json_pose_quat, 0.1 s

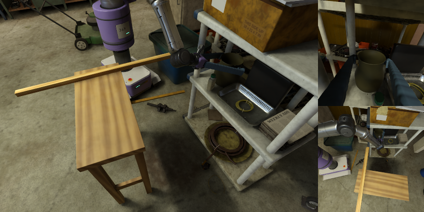R 1001 262 666, 26 89 -37, 96 -28 0, 166. Camera 1433 -682 1351, -52 40 -76, 65 76 -4
{"arm": {"position": [1.001, 0.262, 0.666], "rotation": [0.336, -0.663, -0.498, -0.447], "gripper": 0.166}}

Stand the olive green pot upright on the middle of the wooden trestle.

{}
